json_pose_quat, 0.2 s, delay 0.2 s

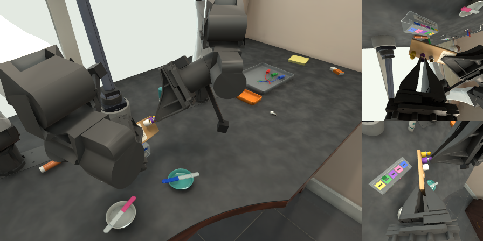R 273 -28 143, -30 64 -71, 44 75 49, 8. L 249 41 136, -44 -75 -50, 68 -64 36, 9. Camera 623 -146 447, -66 43 -61, 54 84 0
{"right": {"position": [0.273, -0.028, 0.143], "rotation": [0.220, -0.166, -0.910, -0.309], "gripper": 0.008}, "left": {"position": [0.249, 0.041, 0.136], "rotation": [0.335, 0.826, 0.259, -0.372], "gripper": 0.009}}

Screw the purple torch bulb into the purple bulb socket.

{"right": {"position": [0.274, -0.028, 0.143], "gripper": 0.000}, "left": {"position": [0.248, 0.040, 0.136], "rotation": [0.341, 0.827, 0.252, -0.369], "gripper": 0.024}}
